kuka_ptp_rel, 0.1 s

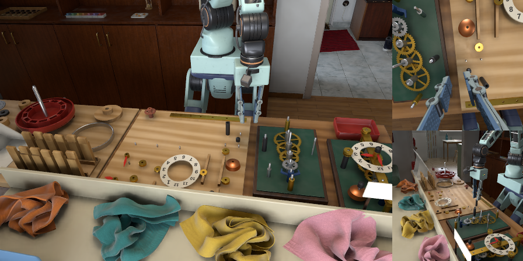R joints -34 24 -16 110 9 47 4, 453 163 128, 0 0 -100, 16 -99 0, 29. Torso joints 312. Base. Camera 1243 196 681, -77 -20 -61, -21 98 -6

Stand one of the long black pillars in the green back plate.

PTP_REL {A1 1.22, A2 -1.41, A3 -0.24, A4 3.34, A5 -0.11, A6 -1.96, A7 -1.70}
